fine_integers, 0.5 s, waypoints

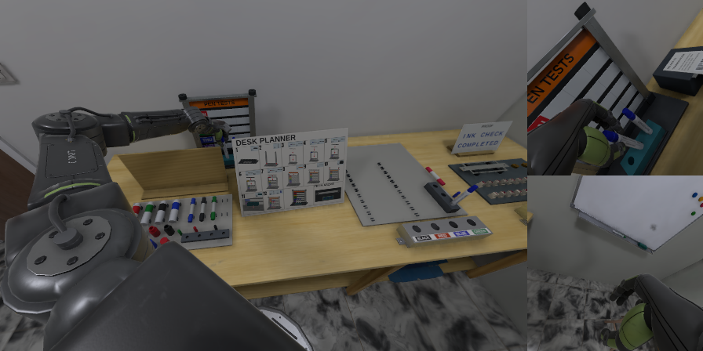R 458 -656 415, -1 -1 -100, 23 -97 1, 46, tips 15 16 124, 24 77 126, 7 77 126, -10 40 66, -22 39 60. L 529 558 149, 11 6 -99, -95 -30 -12, 8, tips 15 -34 125, 23 -57 125, 7 -56 126, -10 -43 56, -22 -42 51. Base. Head 34 48. Camera 88 45 655, 55 38 -74, 56 -83 0
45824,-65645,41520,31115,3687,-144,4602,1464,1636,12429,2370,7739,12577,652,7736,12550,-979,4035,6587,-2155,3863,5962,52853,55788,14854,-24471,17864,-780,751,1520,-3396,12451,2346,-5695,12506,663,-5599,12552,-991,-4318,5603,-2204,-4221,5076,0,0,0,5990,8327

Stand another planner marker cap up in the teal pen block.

45839,-65726,41462,31137,3686,-127,4660,1382,1585,12427,2371,7734,12579,628,7705,12556,-985,4074,6488,-2137,3860,5970,54205,56085,14307,-25253,18478,214,0,1642,-4430,12149,2241,-5094,12345,630,-5088,12332,-1000,-4332,5594,-2170,-4230,5080,25,-36,-1,5986,8327
